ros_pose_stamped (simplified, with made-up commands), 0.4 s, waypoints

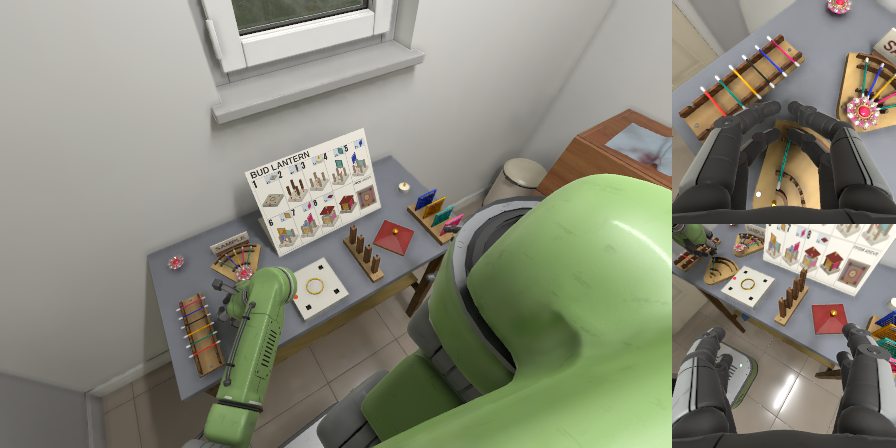R 253 -458 211, 63 35 -69, 48 -88 -1, 126, tips 18 -74 147, 18 74 147, -18 74 147, -18 -74 147. L 499 14 57, 45 41 -79, 67 -74 -1, 6, tips 18 11 147, 18 -11 147, -18 -11 147, -18 11 147. Base. Camera 93 -44 811, 51 -34 -79, -56 -83 0
right_pose: {position: {x: 0.2533, y: -0.4578, z: 0.2107}, orientation: {x: -0.892, y: -0.226, z: -0.378, w: 0.099}}
right_gripper: {position: 0.1261}
right_thumb: {thumb_x: 0.0184, thumb_y: -0.0738, thumb_z: 0.1467}
right_index: {index_x: 0.0184, index_y: 0.0736, index_z: 0.1467}
right_middle: {middle_x: -0.0184, middle_y: 0.0736, middle_z: 0.1467}
right_ring: {ring_x: -0.0184, ring_y: -0.0736, ring_z: 0.1467}
left_pose: {position: {x: 0.4989, y: 0.0140, z: 0.0568}, orientation: {x: -0.884, y: -0.337, z: -0.301, w: 0.118}}
left_gripper: {position: 0.0064}
left_thumb: {thumb_x: 0.0184, thumb_y: 0.0113, thumb_z: 0.1470}
left_index: {index_x: 0.0184, index_y: -0.0112, index_z: 0.1466}
left_middle: {middle_x: -0.0184, middle_y: -0.0110, middle_z: 0.1470}
left_ring: {ring_x: -0.0184, ring_y: 0.0114, ring_z: 0.1468}
base: {forward: 0.0000, left: 0.0000, turn_left: 0.000}

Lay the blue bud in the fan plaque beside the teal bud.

right_pose: {position: {x: 0.2535, y: -0.4575, z: 0.2107}, orientation: {x: -0.892, y: -0.227, z: -0.378, w: 0.099}}
left_pose: {position: {x: 0.5478, y: 0.0917, z: 0.0588}, orientation: {x: -0.784, y: -0.523, z: -0.272, w: 0.193}}
left_gripper: {position: 0.0067}
left_index: {index_x: 0.0184, index_y: -0.0115, index_z: 0.1468}
left_middle: {middle_x: -0.0184, middle_y: -0.0114, middle_z: 0.1472}
left_ring: {ring_x: -0.0184, ring_y: 0.0113, ring_z: 0.1472}
